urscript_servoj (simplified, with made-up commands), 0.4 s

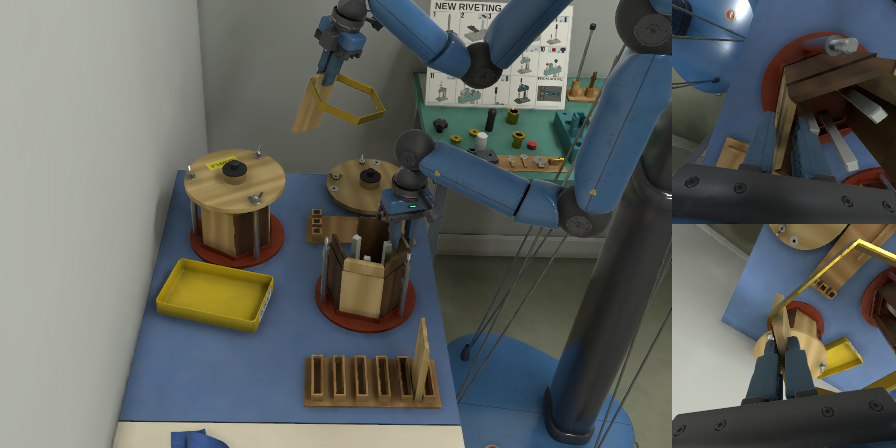R joints -9 25 105 0 -114 -44, 590 -135 362, 28 4 -96, -77 60 -20, 10. L joints -18 -4 105 0 -101 -48, 392 113 146, 0 0 -100, 92 40 0, 22. Torso joints 828. Base. Camera 448 1275 1149, 5 -76 -64, -99 -11 5
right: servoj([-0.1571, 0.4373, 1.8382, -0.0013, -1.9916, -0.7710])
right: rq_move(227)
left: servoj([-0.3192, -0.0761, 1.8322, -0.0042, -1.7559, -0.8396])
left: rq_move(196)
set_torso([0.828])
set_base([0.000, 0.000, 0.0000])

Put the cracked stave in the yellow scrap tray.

right: servoj([-0.1562, 0.4386, 1.8396, 0.0020, -1.9956, -0.7697])
right: rq_move(254)
left: servoj([-0.3191, -0.0767, 1.8332, -0.0041, -1.7558, -0.8397])
left: rq_move(255)
set_base([0.000, 0.000, 0.0003])
